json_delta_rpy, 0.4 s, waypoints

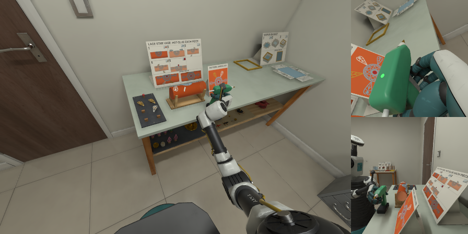R 603 -489 99, 92 -19 -35, -22 -98 -4, 51, tips 15 8 124, 21 74 125, 4 74 125, -13 71 121, -28 70 109. Base. Camera 163 -34 506, 62 -27 -74, -34 -94 6

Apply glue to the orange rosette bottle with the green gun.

{"arm": {"position": {"x": 0.9, "y": 12.7, "z": 32.8}, "rotation": {"roll": 1.6, "pitch": -0.1, "yaw": 2.4}, "grip": 0.37, "thumb": {"thumb_x": 0.1, "thumb_y": 5.0, "thumb_z": 0.0}, "index": {"index_x": 0.0, "index_y": -1.1, "index_z": -0.2}, "middle": {"middle_x": 0.0, "middle_y": -0.1, "middle_z": -0.1}, "ring": {"ring_x": 0.7, "ring_y": -1.5, "ring_z": 0.2}, "little": {"little_x": 0.1, "little_y": 0.3, "little_z": 0.0}}}
